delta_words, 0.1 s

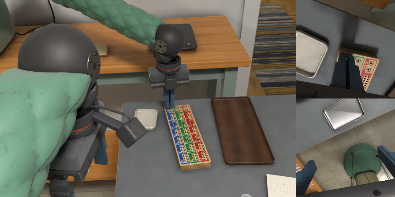R -108 380 320, 0 100 0, -18 0 -98, 110. L 35 585 804, 0 100 0, 99 0 12, 3. Camera 626, -3 57 82, 100 5 0

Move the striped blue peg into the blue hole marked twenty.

R right 0 tipaway 0 L up 8 tipaway 0 close 3
